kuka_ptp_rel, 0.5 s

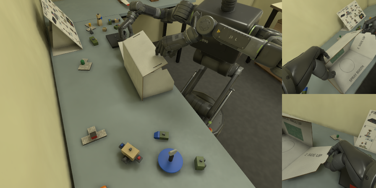R joints 140 138 -107 128 92 -65 15, 309 -455 81, 29 42 -86, 94 -28 17, 10, tips 15 27 124, 16 60 126, 6 44 74, -10 40 66, -22 39 60. L joints 119 26 -87 117 78 -52 59, 409 -95 210, 0 -29 -96, -67 71 -21, 34, tips 15 -13 124, 15 -81 126, 6 -44 74, -10 -40 66, -21 -39 60. Torso joints 180. Base. Camera 998 301 714, -49 -45 -74, -68 74 0

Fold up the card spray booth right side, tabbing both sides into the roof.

R: PTP_REL {A1 2.09, A2 -5.28, A3 0.45, A4 4.03, A5 2.23, A6 1.42, A7 12.18}
R: GRIP(0.6)
R: SET_thumb({thumb_x 0.5, thumb_y 7.9, thumb_z 0.0})
R: SET_index({index_x 1.5, index_y -7.0, index_z 0.2})
L: PTP_REL {A1 0.13, A2 0.04, A3 0.11, A4 -0.01, A5 0.18, A6 -0.08, A7 -0.08}
L: GRIP(32.8)
